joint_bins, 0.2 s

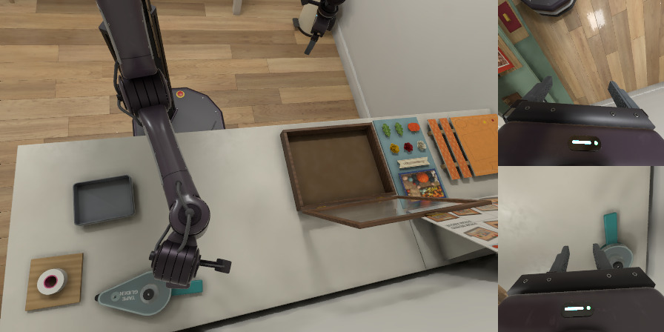R joints 10 16 47 76 36 -96 81, 331 -611 97, 0 1 -100, 25 -97 -1, 45. L joints 6 1 10 84 -5 -90 -5, 481 286 48, 0 0 -100, 0 100 0, 110. Torso joints 871. Base. Camera 365 -578 777, 6 35 -94, 94 31 17

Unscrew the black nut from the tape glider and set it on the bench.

140 145 141 100 145 136 152 105 128 128 128 128 128 128 128 255 128 128 128 128
